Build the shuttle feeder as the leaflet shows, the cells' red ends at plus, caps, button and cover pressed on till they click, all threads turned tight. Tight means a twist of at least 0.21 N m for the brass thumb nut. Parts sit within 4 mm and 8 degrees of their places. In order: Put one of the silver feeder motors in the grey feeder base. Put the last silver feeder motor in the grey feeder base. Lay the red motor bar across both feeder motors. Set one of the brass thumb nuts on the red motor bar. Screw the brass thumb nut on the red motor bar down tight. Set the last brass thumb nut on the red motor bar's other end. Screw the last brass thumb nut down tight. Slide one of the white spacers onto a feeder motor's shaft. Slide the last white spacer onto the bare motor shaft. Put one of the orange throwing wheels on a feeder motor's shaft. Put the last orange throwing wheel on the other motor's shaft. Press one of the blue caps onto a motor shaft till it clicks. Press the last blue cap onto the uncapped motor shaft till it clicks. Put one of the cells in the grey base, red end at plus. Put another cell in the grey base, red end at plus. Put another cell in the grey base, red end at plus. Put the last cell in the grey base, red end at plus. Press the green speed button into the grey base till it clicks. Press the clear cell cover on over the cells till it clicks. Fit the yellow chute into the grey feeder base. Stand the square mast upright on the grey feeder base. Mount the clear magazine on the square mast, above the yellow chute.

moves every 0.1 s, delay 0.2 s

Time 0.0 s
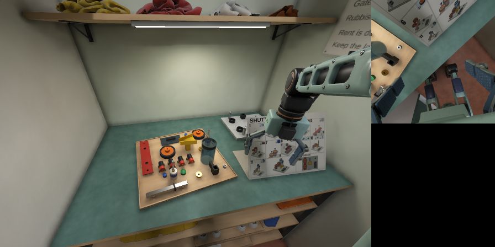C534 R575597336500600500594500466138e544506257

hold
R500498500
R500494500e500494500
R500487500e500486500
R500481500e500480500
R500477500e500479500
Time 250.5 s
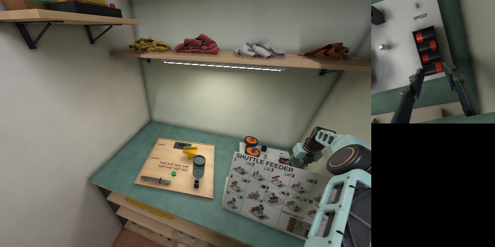C534 R656666378506599516594499467049e602568301

hold
hold
R500504500
R500509500
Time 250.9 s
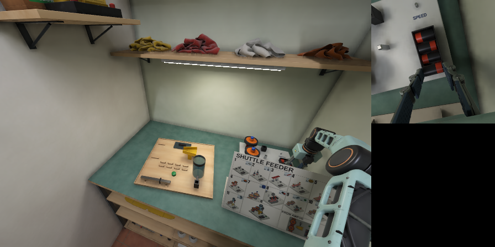C534 R656667378506599516594499467049e602568301

R500509500
R500505500501500500510
R499502500500500500507
R500501500500500500500
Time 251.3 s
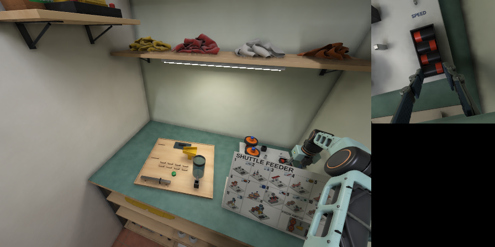C534 R656670378506599516594500467049e602570301

hold
hold
hold
R499492500
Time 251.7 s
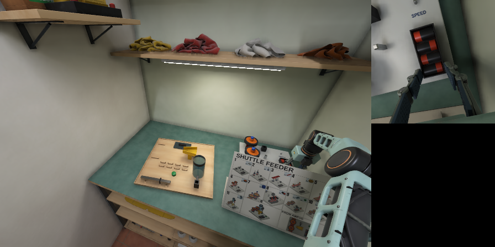C534 R656671378506599516594500467056e603570301

R499482500e500490495
R495468501
R490461502
R480457506
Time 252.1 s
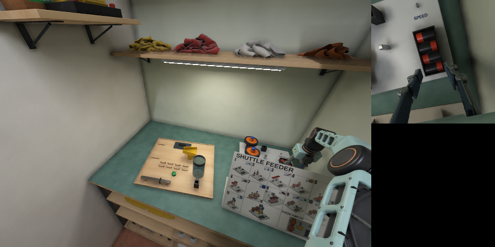C534 R655665378506599516594500467056e603568300

R471459507
R462464508
R456471508
R453478508
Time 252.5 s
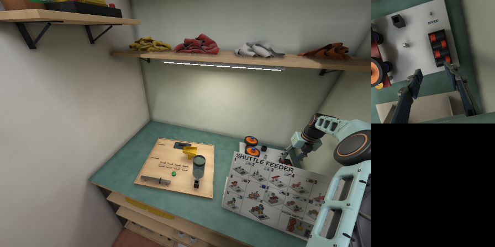C534 R645647381506598516594500467056e597555299

R450481508
R449486507
R447488507500500501497
R446491505
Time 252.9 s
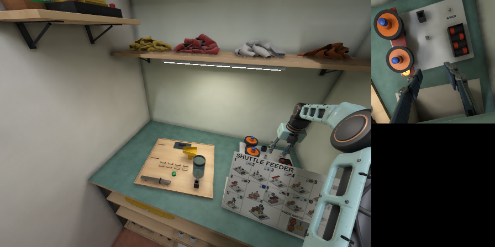C534 R625637385506598516594499467056e587542298

R446492504500500501496e479484498
R447494504e480487499
R447495504e477488500
R446496503501501499500e475487499
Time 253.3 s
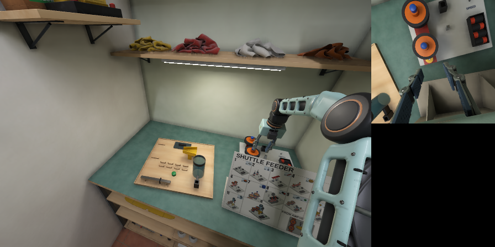C534 R601634387506598517594500467051e576533297

R446497502503502499496
R446498501505504499500
R446499501506505498500
R447500501506505497500
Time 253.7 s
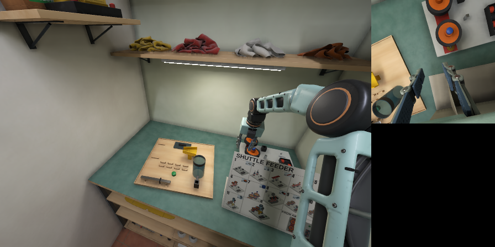C534 R578632389508598520593500464047e565527296

R446501500507505497497
R447501499507506497500
R447502498507507497500
R447504498508507496500
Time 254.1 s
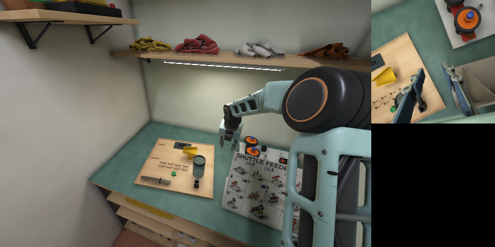C534 R554632389514595529590499457044e550521294

R447505498508507496500
R447505497508507495500
R447507496508507495500
R448510495508507495500
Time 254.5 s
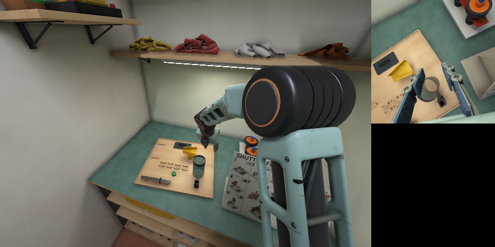C534 R531634388524590537585500447044e533520292

R449512494507507495500
R449514494507507495500e458518503
R450517493507506495500e459522504
R453523492507506495500
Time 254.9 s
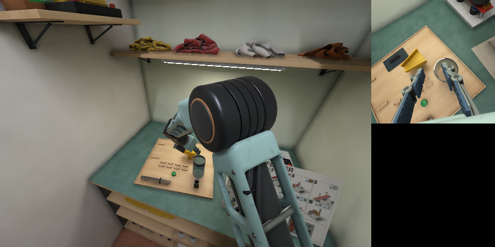C534 R508638386535583544579499439044e513524292

R455528492506506495500
R462535492505505496500
R469541493504504497500
R478544494503502497500
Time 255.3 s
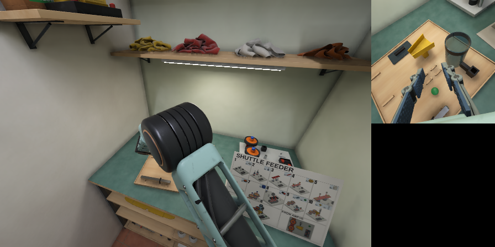C534 R488649383545575548573499432044e495536294

R487542497
R494533498501500500500
R498521500
R499510500
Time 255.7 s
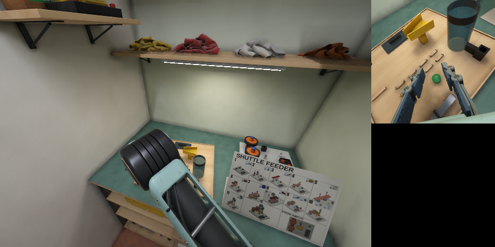C534 R480667381550572548571499429044e481552297

hold
hold
hold
R500507500
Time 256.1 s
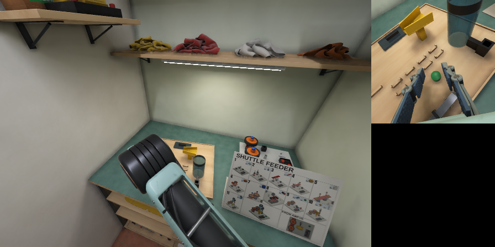C534 R479671381550572549571499429044e479556298

R500513500
R500517500
R500517499
R501513500
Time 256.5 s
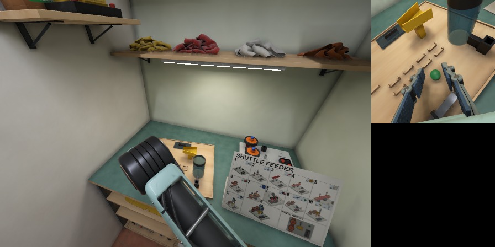C534 R479674381549572549571499429044e478558298

R501509500
hold
hold
hold
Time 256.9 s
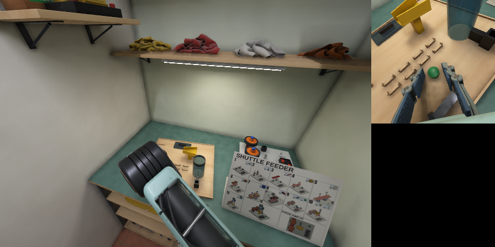C534 R479680381550572549571499429044e477562299

R500500500500500500460
R500500500500500500460
R500500500500500500460
R500500500500500500464
hold
